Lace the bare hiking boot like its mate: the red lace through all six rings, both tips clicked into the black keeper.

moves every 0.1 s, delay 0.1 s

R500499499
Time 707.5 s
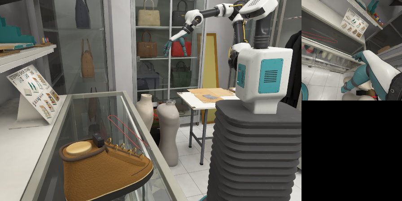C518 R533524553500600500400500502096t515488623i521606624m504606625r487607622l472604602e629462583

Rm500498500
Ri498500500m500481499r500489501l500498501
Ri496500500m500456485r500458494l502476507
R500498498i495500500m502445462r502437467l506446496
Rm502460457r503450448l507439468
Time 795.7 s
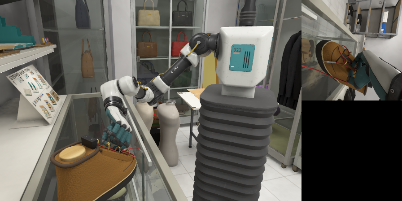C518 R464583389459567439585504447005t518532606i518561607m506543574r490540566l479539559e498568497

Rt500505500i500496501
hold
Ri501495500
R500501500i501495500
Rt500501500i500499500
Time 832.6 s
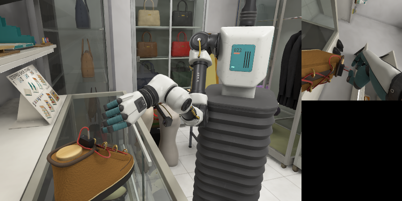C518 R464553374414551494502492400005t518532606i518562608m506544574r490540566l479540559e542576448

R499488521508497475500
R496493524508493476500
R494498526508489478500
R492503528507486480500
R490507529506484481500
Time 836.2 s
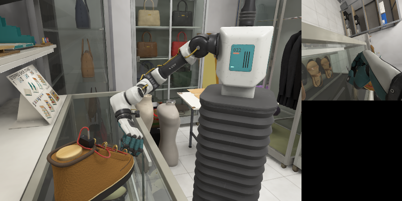C518 R475607414475587458578492438005t518532606i518562608m506544574r490540566l479540559e497561520

hold
R501498499
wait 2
R501500499
R502502499
R502503499
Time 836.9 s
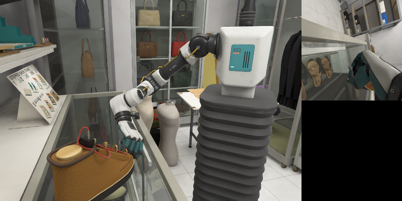C518 R475608413475587458578492438005t518532606i518562608m506544574r490540566l479540559e498562520

R502504499
Rr500501501
hold
R500501499501500500500
Rt501503501i501496500
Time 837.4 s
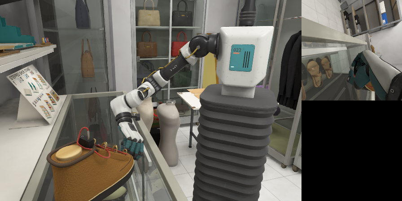C518 R475609413475587457578492438005t517533606i518562608m506544574r490540566l479540559e499563519

Rt501504501i501495500
Ri500495500
Ri500495500
Rt500501500i500495500
Rt500501500i500495500
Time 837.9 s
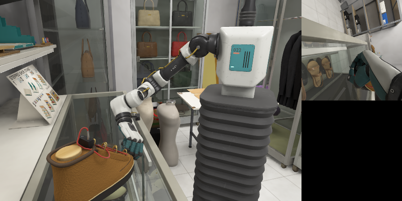C518 R475609413475587458578492438000t517537606i519555608m506544574r490541566l479540559e499563519

Rt500502500
Rt500503500i500497500
Rt501506496i501494496m500500499r500500499
Rt502515490i503486490m500500497r500500497l500500498
Rt504523483i505479483
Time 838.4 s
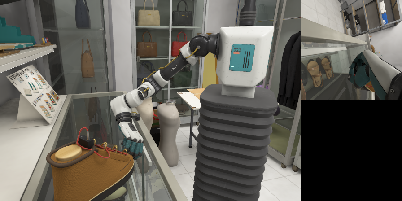C518 R476609413475587458578492438000t517538606i519553608m506544573r490541565l479540559e499563519

Ri505479483m500500497r500500497l501500497
Rt504524483i505478483m500500497r500500497
Rm500500497r500500497l501500498
Ri505478482m500500497r500500497l500500498
hold
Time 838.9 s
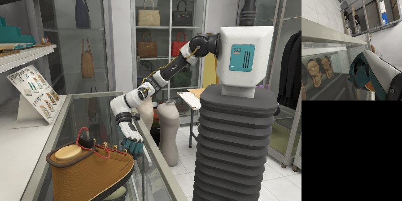C518 R476609413475587458578492438000t517538607i519553608m507544567r491540560l479540554e499563519

R499500500501501500500t504524482m500500497r500500497l500500498
R497497502503502499500
R492495504506504498500m500500497r500501497l500501498
R486494506511508495500t504521484i505480484m500500497l500501498
R482496508516512492500t503517488i503484488r499501498l500501498
R479498507518512489500t503513491i503488491m500501497r499501498l500501498
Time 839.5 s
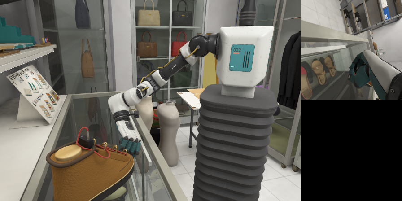C518 R471608416476592470572496431000t517538607i519552608m507544563r491541557l479541552e497562516

R478499506516511487500t502512492i502490493
R477500505515510486500m500501500r500502499
R480501504512508486500t501511494i502491495
R489503501508504490500t501512493i502489493r500501500l500500501
R497504500505501494500i502490494m500500501r500500501
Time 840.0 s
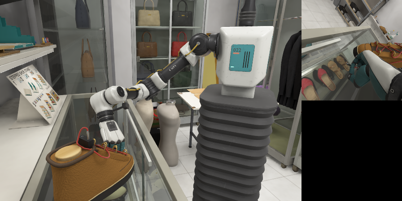C518 R461609420496600497559500419000t518540605i520550606m507545562r490543555l478542550e494563500

Rt501506496i501496497m500499504r500500503
Rt500497500i499506500m500497506r500498508l501498504
Rt500493501i499511501m500500507r500498506l501498505
Ri498511502m500500505r500499503
Ri498510503r500500502l500499502
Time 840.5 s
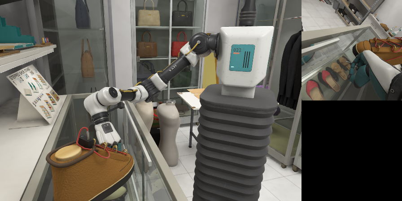C518 R460609420500600500559500419001t518535606i519558606m507544570r490541562l479540555e495564498

Ri499507502m500500502r500500502l500500502
Rm500500502
R501498500501500500500i500503501r500500502l500500502
R499496499502500498500m499500503
R497495498503500496500i500500501l500500502
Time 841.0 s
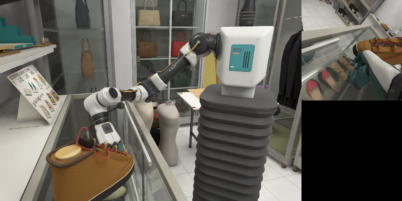C518 R460609420501600502559501419006t518533606i518565608m506544573r490541565l478539558e494564497

R495495496504501495500i500497500r500499501
R496497495504500495500i500496500l501500501
R498498497i500497499
R500498499501500499500
hold
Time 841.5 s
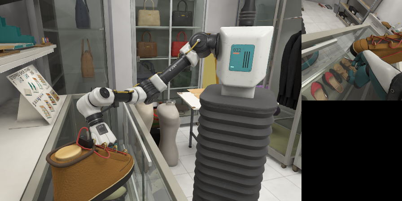C518 R458609418508599507558501419005t518533606i518562608m506544574r490540566l479539560e494563489

Ri500499500
hold
hold
R505493500492497505500
R509489499485495510500
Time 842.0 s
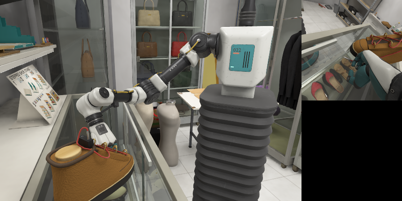C518 R459608418506600504559499419004t518533606i518562608m506544574r490540566l479539560e494563491

R515488498481493513500
R520492496482493512500
R521497495483493511500
R518501495485495509500
R511505496491497505500
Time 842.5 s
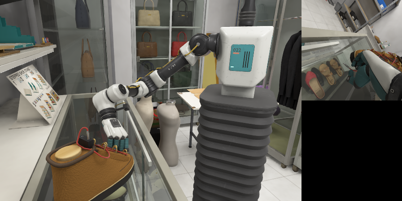C518 R466605415487595473569489428004t518533606i518561608m506543574r490540566l479539560e494560512

R506508497
R502506498
Rm501501501
hold
hold
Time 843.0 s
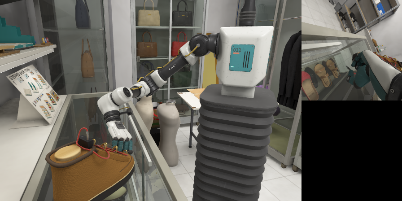C518 R468608415486594470570488430004t518533606i518561608m507544574r490540566l479539560e495561513

hold
R499500498499495501500
R499501498497489502500
R499501498497487502500
R500501499498489502500m499500500
R500502499499494502500
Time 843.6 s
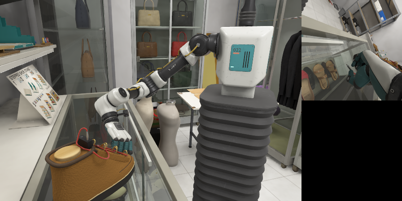C518 R467608414489593465579487441004t518533606i518561608m507544575r490540566l479539560e495562508

R501503500
hold
Rt500499501
Rt500503501i500495500
R501501500
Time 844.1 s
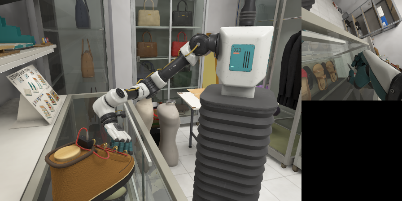C518 R467609414489592464582488444003t517534605i518560608m506544574r490540566l479539560e495563508

Rt501503501i501495500
Rt501502501i501495500
Ri501495500
Rt501502501i501495500
Rt501497500i499500500
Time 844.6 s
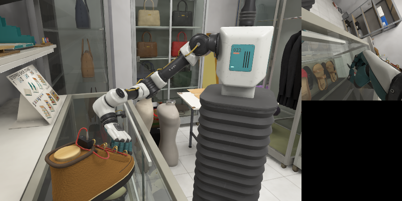C518 R467609414489592464582488444000t517538606i519554608m506544574r490540566l479539560e495563508

Rt501507495i501492495m500500498r500500499l500500499
Rt503516489i503485488m500500497r500500497l500500497
Rt504522484i505480483m500500497
Rm500500497r500500497l501500497
Rt504523484i505478483m500500497r500500497l501501498
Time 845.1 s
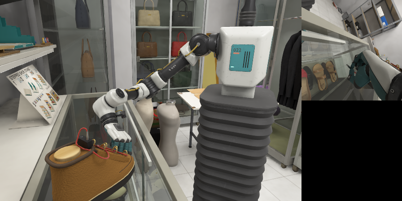C518 R467609414489592464582488444000t517538605i519553607m506544571r490540563l479539557e495563508

Rm500500497r500500497l501501498
Rm500500497r500500497l500500498
hold
Rm500500497r500501497l500500498
hold
Rm500500497l500501498
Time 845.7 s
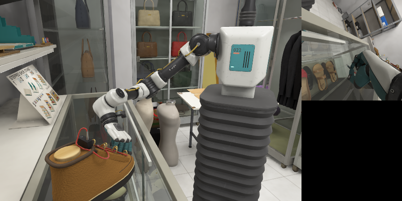C518 R467609414489592464582488444000t517538606i519553608m506544565r491541558l479540553e495563508

R501499501
R501495501m500501498r499501499l500501499
R499487502499500501500
R497478502497501503500t503520486i504481485m500501499r499501499l500501499
R495469502495503506500t502516490i503485489m500501498r500501498l500501498
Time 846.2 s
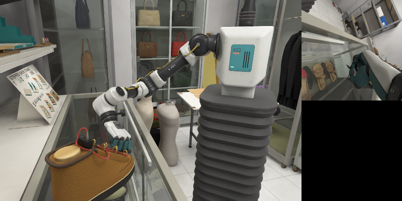C518 R466603414486591462581489443000t517538606i519553608m506545563r490542556l478542551e493559511

R493460502492504509500t502512493i502489492
R492455497489505513500t502511493i502489493m500500499r500501499
R492457490487506516500m500500501r500501500l500500501
R493460483485508518500t502514491i502487491
R493462477483508519500t502516490i503485489
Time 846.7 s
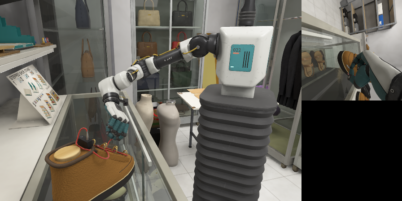C518 R460582410459574447577496436000t517537606i519553608m506546562r490543555l478542551e484537524

R493463474482508520500t503518488i504483487
R493463473482508520500t503520486i504481485
R492463473482508520500t504522484i505480483
R491464473482509521500t504523483i505479482
R491466474483509520500
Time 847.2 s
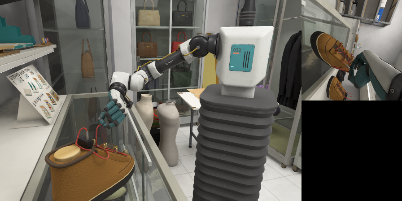C518 R455564397434540437569499427000t517538606i519553608m506546562r490543555l478542551e493555519

R492469477485508519500
R495477483489506514500
R498488491494503507500
Rt504522484i505480483
Rt503518487i504483487m500500499l500500499
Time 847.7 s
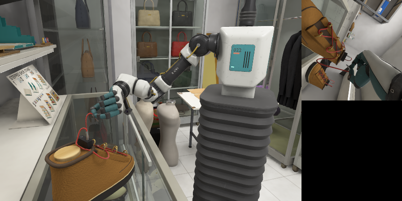C518 R452554390423517439562500422000t517538607i519553608m506546562r490543555l478542551e502569508

Rt502514491i503487491r499501499
Rt501511493i502490493
hold
Rm500500501l501500501
hold
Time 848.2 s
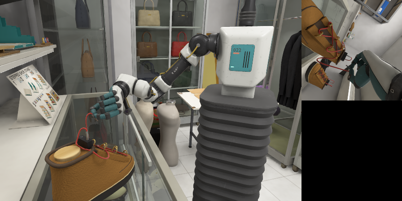C518 R452554390423517439562500422000t517538606i520553608m506546562r489544555l478542550e502569508

Rr500500501
hold
hold
hold
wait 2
R500506508506501493500
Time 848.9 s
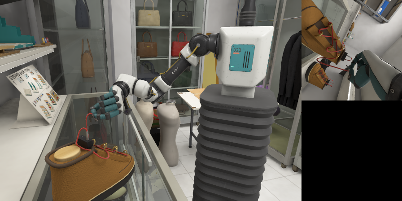C518 R452554390423517439562500422000t517538606i520553608m506546562r489544556l478542551e502569508

R499513516512501485500
R499518522516501479500
R499521523518501477500
R498523524519501477500
R498525523518501477500t502513492i502487491
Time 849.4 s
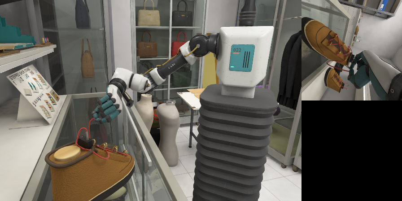C518 R451566401434556450561500421000t517538606i520553608m506546562r489544556l478542551e489551518

R498530521517501478500t502516490i502485489
R499536519516501479500t503518488i503483487
R501539514514501483500i504484487
R503542510511500486500i504483487
R503543507508500489500t503520486i504481485
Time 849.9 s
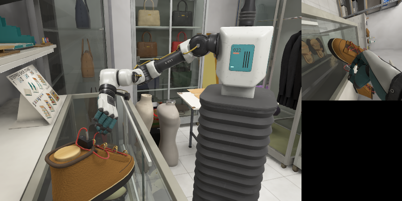C518 R451584411456584468560501420000t517537606i519553608m506546562r489544556l478542551e489552515

R503543505507501491500t503517489i504484488r500500499
R503539504507501493500t502513492i503488491
R503533504505500494500i502488492
R502523503503500496500t502511493i502489493
R501514502
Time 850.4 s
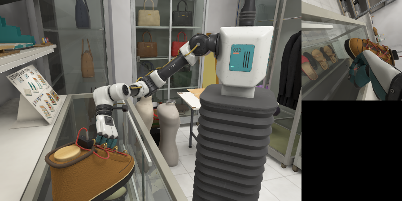C518 R452605414468592478560501420000t517537606i520553608m506546562r490543555l478542551e495563508

R501508500
R501507500t501509495i500492494
Rt500503498i500497498
Rt500499500i500501500
Rt500497500i500503500
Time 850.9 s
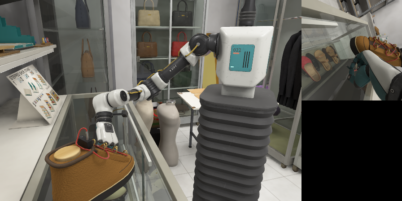C518 R452609414469593479559501420000t517537606i520553608m506546562r490543555l478542551e496564507

Rt500495500i500506500
R501499500i499510500m500499505r500498504l500498503
Rt500498500i498509500m500499506l500499503
Ri498507500m500500506r500498507l501498506
R501499500501500499500i498503500m500500506r500499503l501499503
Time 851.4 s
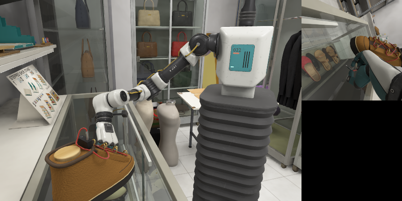C518 R452609414469593479559501420006t517533606i518564607m506545568r490541560l478540554e496564507

R501498499504501494500i499499500m500499505r500500502
R500498499507501489500i500497500m500499504r500500502l500500502
R500498499509501487500
R500499499510501486500i500498500r500500502
R500498499510502486500m500500501r500500502l501500502
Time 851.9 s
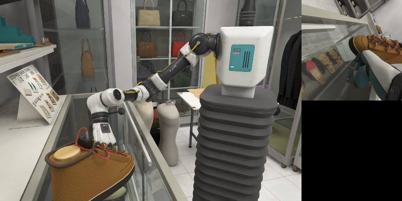C518 R452609414483598489558501419005t517533606i518562607m506544573r490541564l478540558e495564496

R500498500510502486500
R500498500510501486500
R501499500509501487500r500499501
R502498500505501492500
R502498500502500497500
